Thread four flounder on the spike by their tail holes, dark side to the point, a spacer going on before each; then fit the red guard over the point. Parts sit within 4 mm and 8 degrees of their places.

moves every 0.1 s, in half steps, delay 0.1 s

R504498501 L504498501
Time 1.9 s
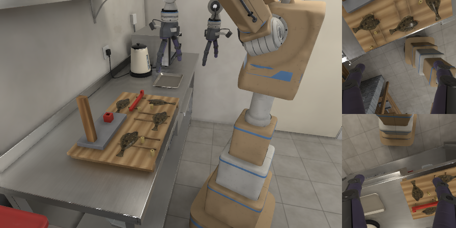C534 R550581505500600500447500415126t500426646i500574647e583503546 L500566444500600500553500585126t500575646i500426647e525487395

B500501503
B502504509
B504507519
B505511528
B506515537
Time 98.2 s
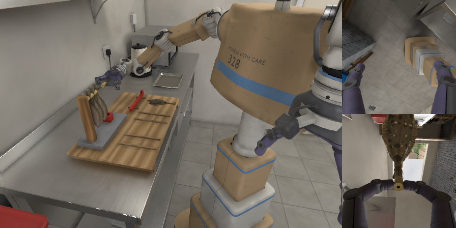C534 R428595456479501402598500479012t500485630i500513630e495564522 L553566308500600500454500589126t500575646i500426647e608487303

R497496479
R497496473
R497496468
R495496463
R494496465
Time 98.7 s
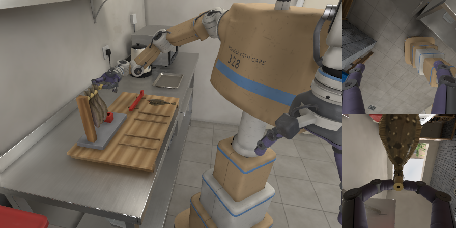C534 R427595449479500402598500479012t500485630i500513630e493564520 L553566308500600500454500589126t500575646i500426647e608487303

R497496473
R502496486t500502499i500498499
R503496494t500501500i500499500
R504498498t500499500i500501500
Rt500496500i500503500
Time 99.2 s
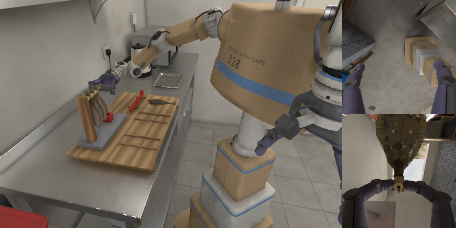C534 R426595444479501402598500479013t500484630i500514631e491563517 L553566308500600500454500589126t500575646i500426647e608487303

Rt500494500i500505500
R503496500i500506500
Rt500498500i500504500
hold
R504496501
R506496511
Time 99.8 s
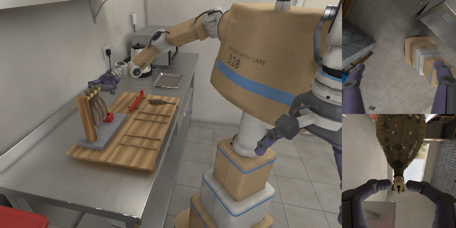C534 R426596444479501402598500479024t500479630i500520631e491564517 L553566308500600500454500589126t500575646i500426647e608487303

R511496523
R522500541500500508500
R537506558504500517500
R562518566512498535500
R583528564522496550500
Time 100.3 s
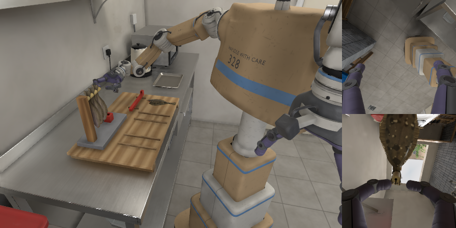C534 R430597453479501402597506479024t500479630i500520631e494563522 L553566308500600500454500589126t500575646i500426647e608487303

R595534559539492559500e536420573
R602538554554488559500
R600540547558484549500
R596536543559482537500
R587532541557480530500e583458551
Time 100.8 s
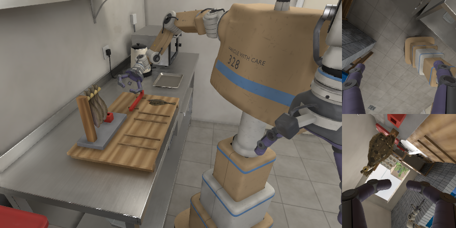C534 R453607469480527406583556498024t500479630i500520631e508544542 L553566308500600500454500589126t500575646i500426647e608487303

R595536550565474529500e576460536 Le496498499
R602544563575466530500
R607550572579458528500
R603550574576454523500
R596554576579448514500
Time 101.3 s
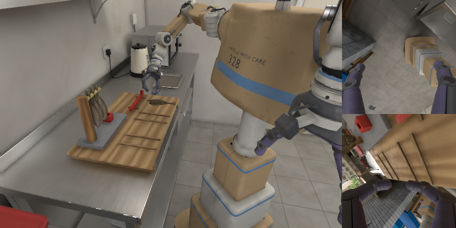C534 R478620485486572432558562553024t500479630i500520631e528533552 L553566308500600500454500589126t500575646i500426647e607487303

R584556571580448507500
R570556560574454502500
R551550545562464497500
R531538531545476495500
R518522516527490497500
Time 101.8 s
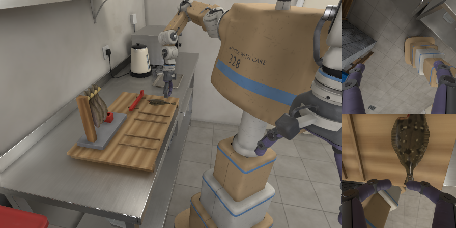C534 R498634502497598482525518595024t500479630i500520631e522532549 L553566308500600500454500589126t500575646i500426647e607487303

R509510508514496499500
hold
R503498500503500500500
hold
R501498499
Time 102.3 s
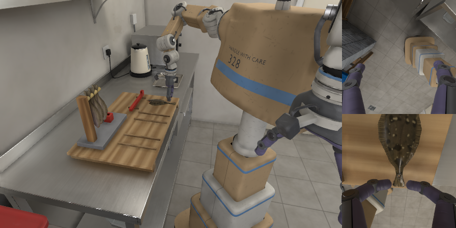C534 R501639506500600499517501598024t500479630i500520631e516536547 L553566308500600500454500589126t500575646i500426647e608487303

hold
hold
hold
R501498501
hold
hold
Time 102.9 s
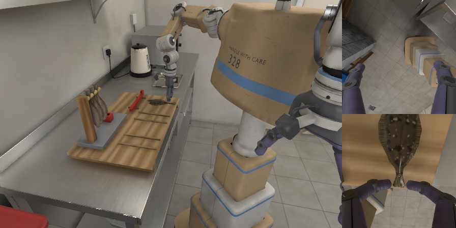C534 R501639506500600500517500598024t500479630i500520631e516537547 L553566308500600500454500589126t500575646i500426647e607487303

hold
R503506500
R503518500
R503528500
R501532501t500502500i500499500
R503526500i500498500
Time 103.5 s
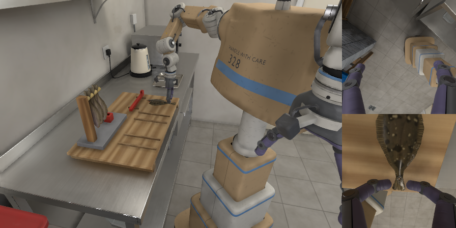C534 R501643506500600500518500598024t500479630i500520631e514538546 L553566308500600500454500589126t500575646i500426647e607487303

R503514500
R503504500
hold
Rt500504500i500495500
hold
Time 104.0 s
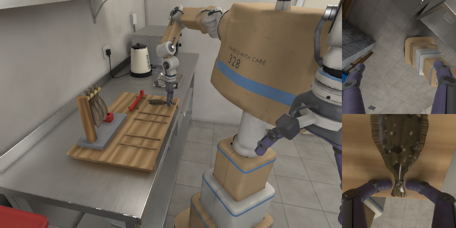C534 R501647506500600500517500598021t500481630i500518631e512540545 L553566308500600500454500589126t500575646i500426647e607487303

Ri500495500
Rt500503500i500495500
Rt500503500i500495500
Rt500499500i500499500
Rt500500499i500497498
Rt500502498i500495497
hold
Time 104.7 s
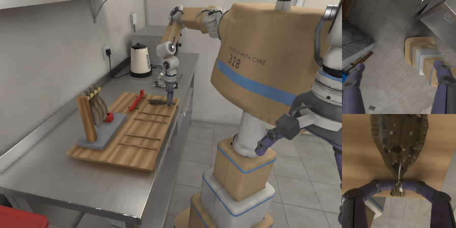C534 R501647506500600500517500598012t500485630i500513631e513540545 L553566308500600500454500589126t500575646i500426647e607487303

Rt500503499i500495498
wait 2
R503492500
R503484500
R501464501501500501500
R500444500500500500500
R491426498490504502500
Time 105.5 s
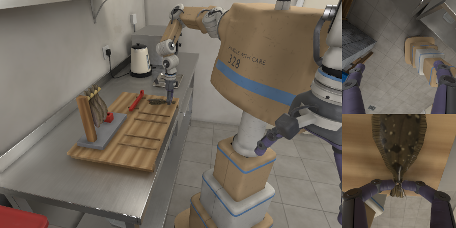C534 R501645506500600500517500598011t500485630i500512630e514538546 L553566308500600500454500589126t500575646i500426647e607487303

R481416497478508504500e572460530
R460416491458520505500
R437422484441532503500
R409432475429544498500
R391442466420552493500
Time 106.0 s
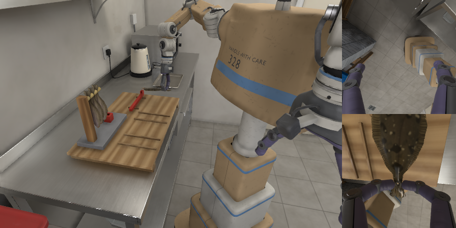C534 R492623503495596473531527591011t500485630i500512630e532529552 L553566308500600500454500589126t500575646i500426647e608487303

R383450459420550484500
R381454452421546480500
R398462452432536477500
R414470455441528476500
R426474457445524477500
